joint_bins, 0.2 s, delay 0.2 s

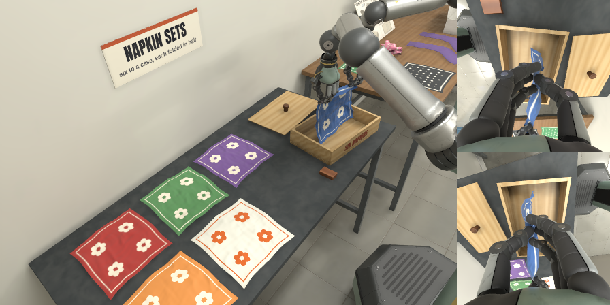R joints 130 12 -122 84 -72 41 -24, 577 -89 236, 0 0 -100, -100 -1 0, 0, tips 0 -9 145, 23 -3 146, 0 8 148, -23 -4 145. L joints 129 15 -121 84 -74 39 -24, 579 102 237, 0 -1 -100, 100 1 0, 0, tips 0 10 145, 23 3 144, 0 -8 148, -23 2 145. Torso joints 651. Base. Camera -99 1053 934, 63 -44 -64, -62 -78 -9

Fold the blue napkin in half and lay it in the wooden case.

134 127 128 126 124 135 124 0 128 128 128 128 128 128 128 128 128 128 128 128 136 126 126 127 126 136 126 0 128 128 128 128 128 128 128 128 128 128 128 128 127 128 128 128
